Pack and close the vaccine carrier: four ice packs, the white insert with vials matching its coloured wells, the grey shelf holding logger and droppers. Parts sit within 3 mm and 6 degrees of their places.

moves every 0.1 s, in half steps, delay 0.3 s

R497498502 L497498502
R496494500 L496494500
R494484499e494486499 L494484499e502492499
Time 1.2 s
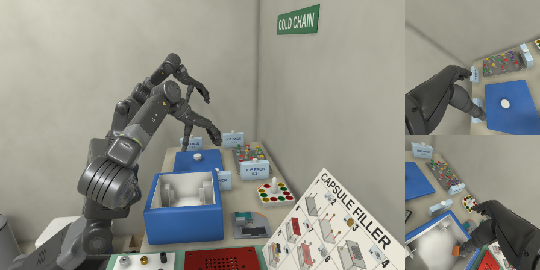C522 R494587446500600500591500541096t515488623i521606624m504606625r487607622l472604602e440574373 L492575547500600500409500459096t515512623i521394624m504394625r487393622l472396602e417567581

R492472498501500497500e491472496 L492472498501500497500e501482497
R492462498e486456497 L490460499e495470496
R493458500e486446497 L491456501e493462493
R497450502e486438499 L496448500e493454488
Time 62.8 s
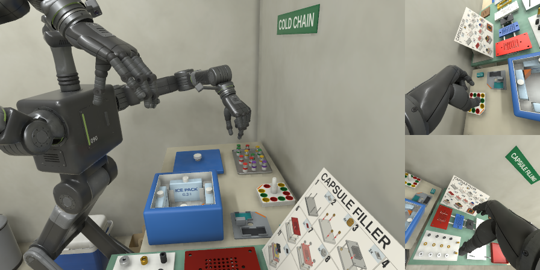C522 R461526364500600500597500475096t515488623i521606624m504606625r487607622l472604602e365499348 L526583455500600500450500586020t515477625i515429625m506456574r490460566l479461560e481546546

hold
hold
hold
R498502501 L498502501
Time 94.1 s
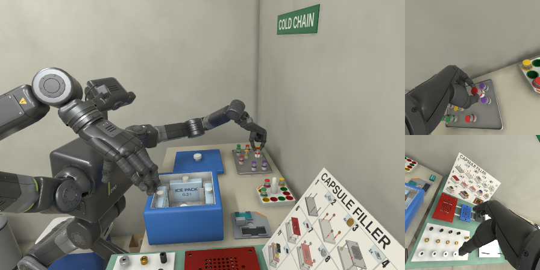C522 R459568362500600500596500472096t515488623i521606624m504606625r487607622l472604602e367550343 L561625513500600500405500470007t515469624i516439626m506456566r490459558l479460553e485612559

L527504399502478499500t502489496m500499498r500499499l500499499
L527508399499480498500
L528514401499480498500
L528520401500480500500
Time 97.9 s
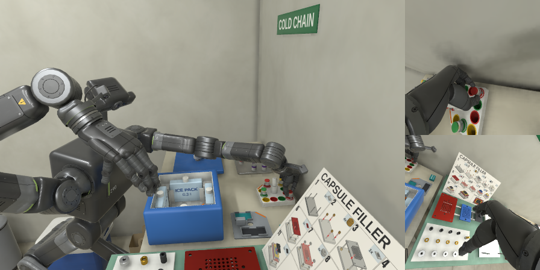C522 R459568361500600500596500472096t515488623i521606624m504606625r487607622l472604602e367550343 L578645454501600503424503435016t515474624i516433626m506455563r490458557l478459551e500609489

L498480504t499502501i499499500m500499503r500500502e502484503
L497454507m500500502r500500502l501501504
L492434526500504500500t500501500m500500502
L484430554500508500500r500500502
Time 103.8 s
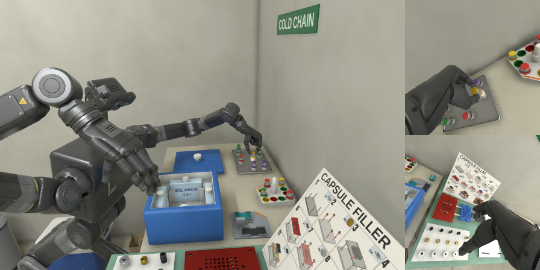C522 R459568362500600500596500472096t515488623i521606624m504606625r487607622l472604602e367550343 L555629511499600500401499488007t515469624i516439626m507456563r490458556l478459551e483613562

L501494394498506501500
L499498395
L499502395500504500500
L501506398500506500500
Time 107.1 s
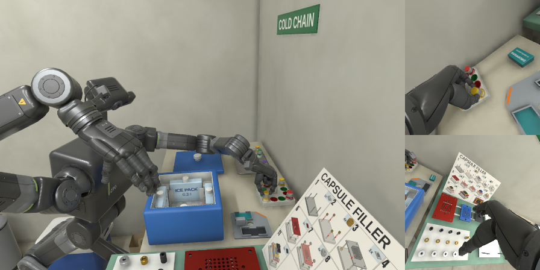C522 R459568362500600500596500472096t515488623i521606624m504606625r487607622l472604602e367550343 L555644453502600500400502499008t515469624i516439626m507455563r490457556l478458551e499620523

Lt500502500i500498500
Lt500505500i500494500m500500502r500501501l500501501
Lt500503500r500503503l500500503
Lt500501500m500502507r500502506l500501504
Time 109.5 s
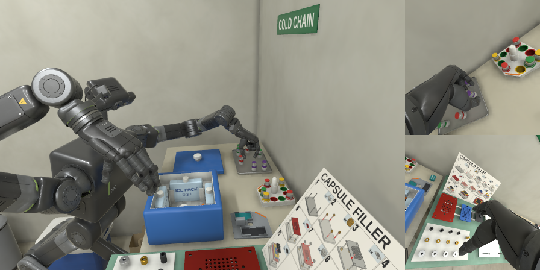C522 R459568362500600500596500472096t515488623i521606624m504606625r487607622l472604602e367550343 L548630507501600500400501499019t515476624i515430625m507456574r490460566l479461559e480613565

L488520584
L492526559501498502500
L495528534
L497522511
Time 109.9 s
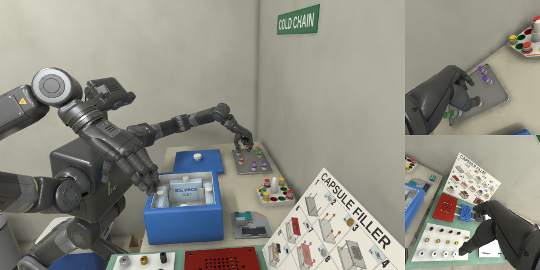C522 R459568362500600500596500472096t515488623i521606624m504606625r487607622l472604602e367550343 L545633528501600500400501499019t515476624i515430625m507456574r490460566l479461559e465609578

L498510504500500500500
L499500498
hold
hold
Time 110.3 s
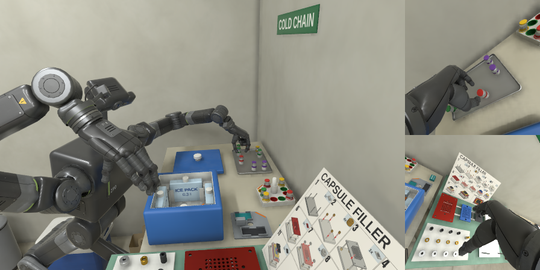C522 R458568362500600500596500472096t515488623i521606624m504606625r487607622l472604602e367550343 L544638537500600500400500498019t515476624i515430625m507456574r490460566l479461559e458607582

hold
hold
L499498498
L500498496
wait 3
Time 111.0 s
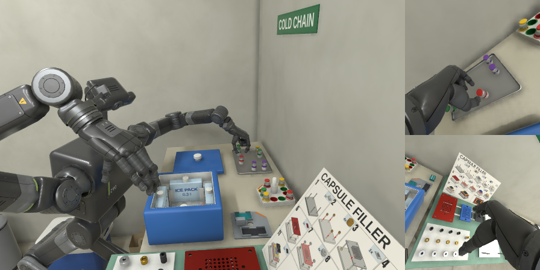C522 R458568362500600500596500472096t515488623i521606624m504606625r487607622l472604602e367550343 L544639537500600500400500498019t515476624i515430625m507456574r490460566l479461559e458607582

L499510498
L499522498t500498500i500502500
L497530499500502500500t500496500i500504500
L497526499i500504500
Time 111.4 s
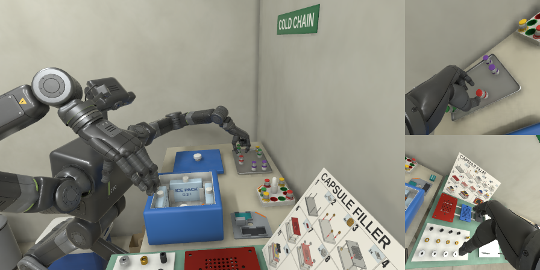C522 R458568362500600500596500472096t515488623i521606624m504606625r487607622l472604602e367550343 L544639536500600500400500498019t515476624i515430625m507456574r490460566l479461559e458607582

L498516501t500497500i500504500
L500504500t500497500i500504500
Lt500497500i500504500
Lt500497500i501505500
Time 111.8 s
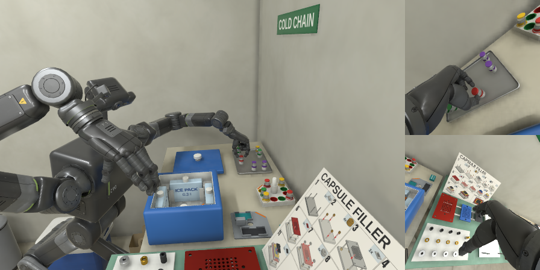C522 R458568362500600500596500472096t515488623i521606624m504606625r487607622l472604602e367550343 L544645536500600500400500499013t515473624i515433625m507456574r490460566l479461559e457607583

Lt500497500i501505500
Lt500498499i500503499
Lt500494498i500506498m500500498r500500498l500500499
L499486498t501489497i501510497m500500497r500500497l500500497
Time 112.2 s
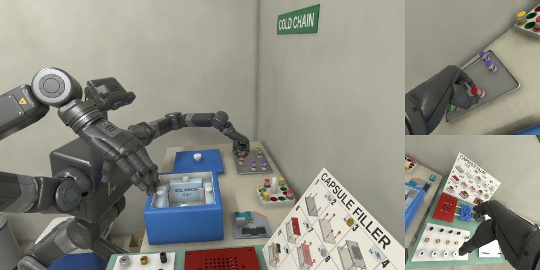C522 R458568362500600500596500472096t515488623i521606624m504606625r487607622l472604602e367550343 L544645536500600500400500499009t515471624i516437626m507456574r490460566l479461559e457607583

L500466496500498500500m500500497l501500497
L506448480500494500500t501489498i502510497m500500497r500500497
L520442452500488500500t501489497m500500497r500500497l501499498e561518462
L534446425500480500500i502511496m500500497l500500498e587522442
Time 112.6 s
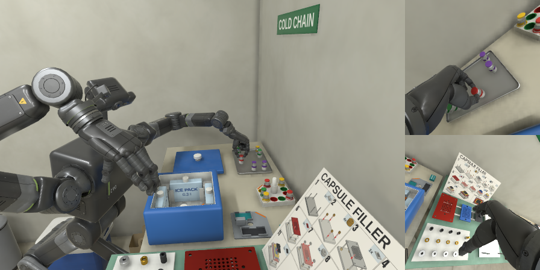C522 R459568362500600500596500472096t515488623i521606624m504606625r487607622l472604602e367550343 L544643536500600500400500499008t515470624i515439625m507456572r490460564l479461558e457607583

L541452409500476500500m500500497r500500497l500500498e602522421
L543460401500474500500m500500497l500500498e602516407
L543468398502474499500e594504398
L544472396502472499500m500500497r500499498l500499498
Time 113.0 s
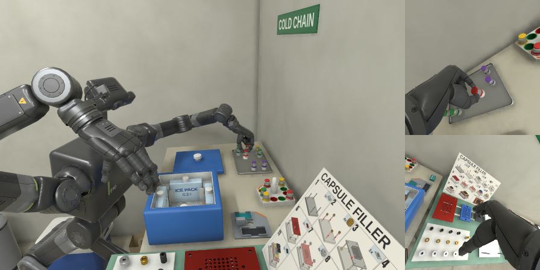C522 R458568362500600500596500472096t515488623i521606624m504606625r487607622l472604602e367550343 L549632525500600499401500488007t516469624i516439625m507456569r490460561l479460555e468610576

L543476398500472500500
L543482398500472500500m500500497r500499498l500499498
L543486398501472497500
L543490398501472497500
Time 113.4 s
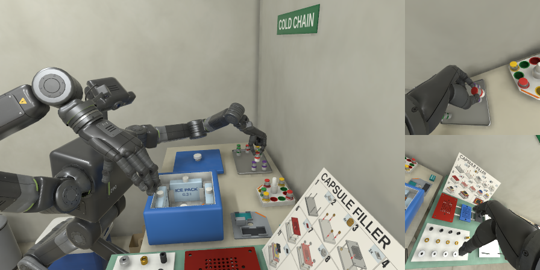C522 R459568362500600500596500472096t515488623i521606624m504606625r487607622l472604602e367550343 L559626504500600500405500468008t516469624i516439625m507456565r490459558l478460553e488612554

L543494398500474500500i501510497m500499499r500499499l500499499
L543504398500474500500
L543516401501474497500
L535534420501478497500
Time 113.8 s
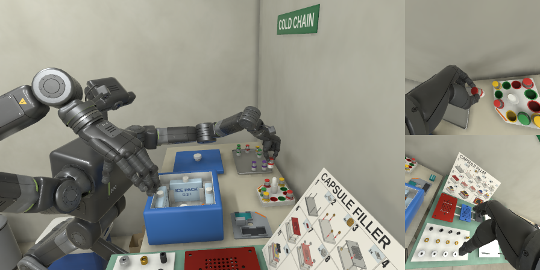C522 R459568362500600500596500472096t515488623i521606624m504606625r487607622l472604602e367550343 L569624482500600500414500450008t516469624i516439625m507456563r490459557l478459551e500608529

L524552448499486498500
L512560478499492498500
L504558495e498524497
L499540503
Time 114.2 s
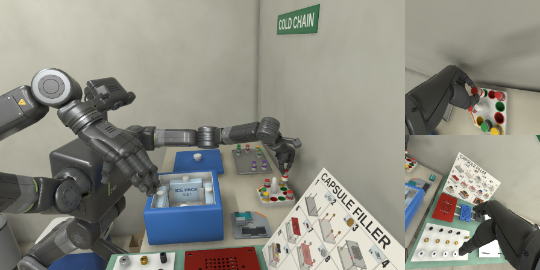C522 R459569361500600500596500472096t515488623i521606624m504606625r487607622l472604602e367550343 L577629463499600501423500436008t516469624i515438625m507455562r490458556l478458550e502603501

L498516504
hold
L498498501
hold
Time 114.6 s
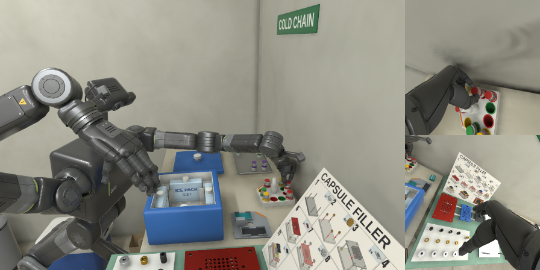C522 R459568362500600500596500472096t515488623i521606624m504606625r487607622l472604602e367550343 L578640461500600500425500434008t516469624i515438625m507455562r490458556l478458550e502607497

hold
hold
hold
L498498504
L497498507
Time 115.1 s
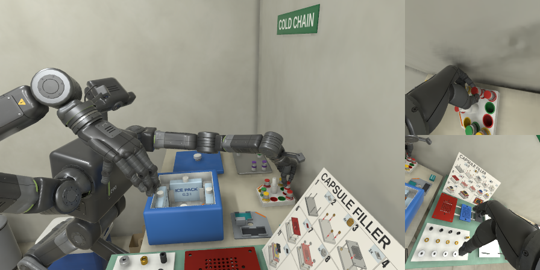C522 R459568361500600500596500472096t515488623i521606624m504606625r487607622l472604602e367550343 L578640461500600500425500434008t516469624i515438625m507455562r490458556l478458550e502607498

hold
hold
hold
L498500501
L498504501499502498500
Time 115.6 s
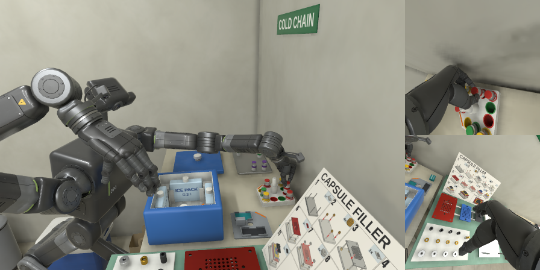C522 R459568361500600500596500472096t515488623i521606624m504606625r487607622l472604602e367550343 L578640462500600500425500434008t516469624i515438625m507455562r490458556l478458550e502608498

L499512503
L499516503
L499518503
L498518501t501492498i501508498r500499500
L499512503t500497499i500503499
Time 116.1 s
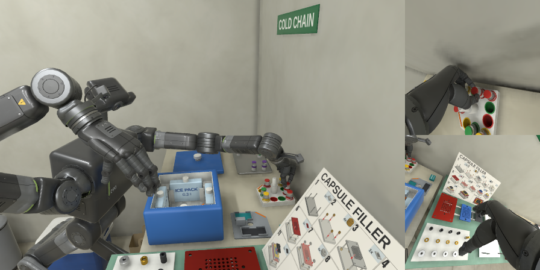C522 R458568361500600500596500472096t515488623i521606624m504606625r487607622l472604602e367550343 L578641461501600500424500435008t516469624i515438625m507455562r490458556l478458550e502609499

Lt500501500i500499500r500501500
Lt500501500i500499500r500501500
Lt500502500i500498500
Lt500502500i500498500
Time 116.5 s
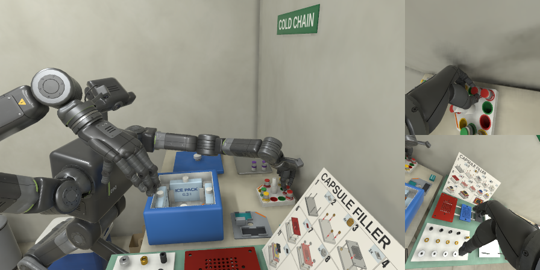C522 R459568361500600500596500472096t515488623i521606624m504606625r487607622l472604602e367550343 L578645461501600500424500435008t516469624i515438625m507455562r490457556l478458550e501611499

Lt500503500i500497500
L498498501i500497500m500501504r500500503l500500502
Lt500502500m500501506r500501504l500501503
Li500498500m500500506r500501507l501502506
Lm500500503l501501503
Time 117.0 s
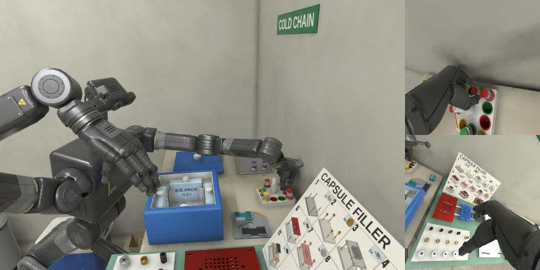C522 R459568361500600500596500472096t515488623i521606624m504606625r487607622l472604602e367550343 L578645462501600500424500435013t515472624i515435625m507455562r490458556l478458550e501611499

L498484504t500502500i500498500m499500502r500500504l501502504
L498460508m499500502l501501503
L498444527500502500500r499500502
L493442558500506500500m500500502l500500502
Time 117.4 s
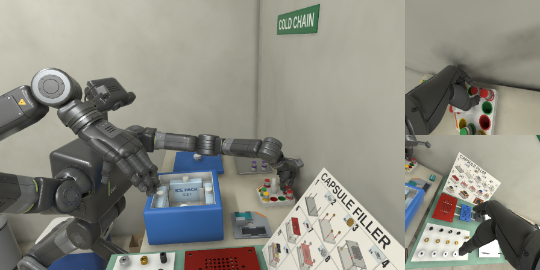C522 R459568361500600500596500472096t515488623i521606624m504606625r487607622l472604602e367550343 L578645461501600500424500435016t515474624i515432625m507456569r491460563l478460556e501611499

L492452587500510500500m500500502
L492464606500512500500m500500502r500500501
L490476610500512500500m500500502e491502604
L488484611501512502500m500500502
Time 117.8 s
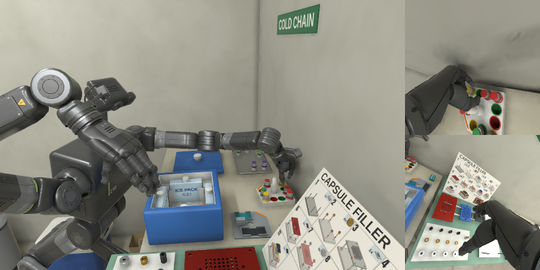C522 R458569361500600500596500472096t515488623i521606624m504606625r487607622l472604602e367550343 L578636467501600500423501436018t515476624i515430625m506456571r490459565l479461559e502608505

L490490610501512502500
L491494611498512501500
L492494613498512501500m500500501
L491498611500512500500
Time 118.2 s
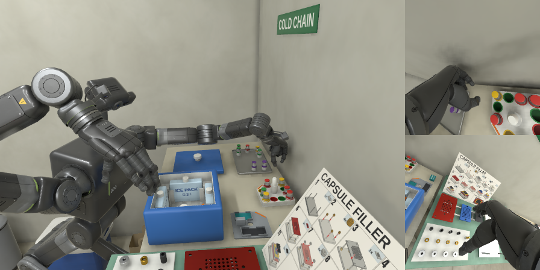C522 R459568362500600500596500472096t515488623i521606624m504606625r487607622l472604602e367550343 L576630489501600500418501443018t515476624i515430625m506456573r490460566l479461559e500608526

L489500612500512500500
L490504610500512500500e455498577
L490508610500512500500
L490512610500512500500
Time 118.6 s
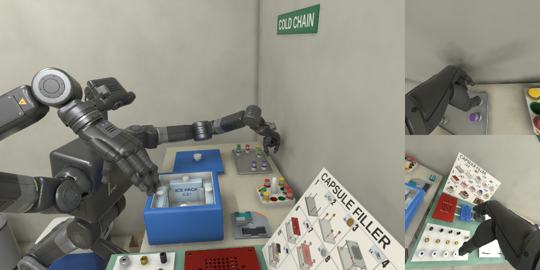C522 R459568362500600500596500472096t515488623i521606624m504606625r487607622l472604602e367550343 L574630512500600500413500451018t515476624i515430625m506456574r490459566l479461559e494611545

L490516602500510500500
L492518594500510500500
L493524572500508500500
L496528543
